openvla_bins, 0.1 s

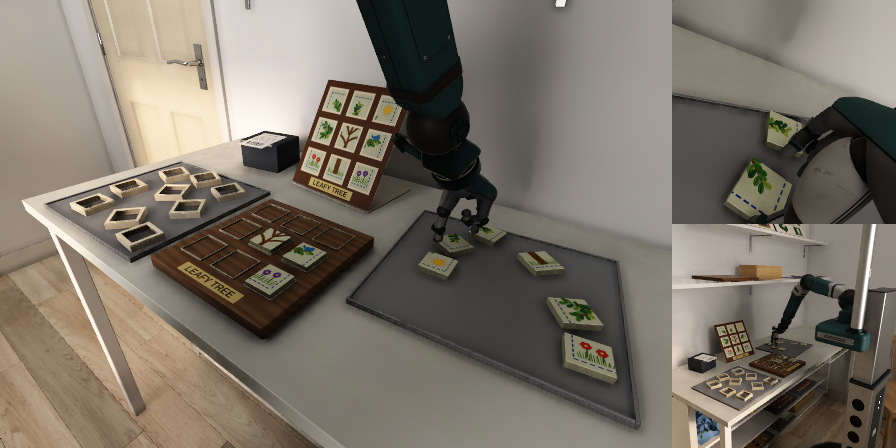R 211 12 609, -7 79 60, 93 -17 33, 41, tips 15 8 124, 15 86 125, 6 43 74. Camera 351, 2 -87 -50

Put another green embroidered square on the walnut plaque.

128 133 130 128 128 128 93 128 133 128 128 123 128 128 128 128
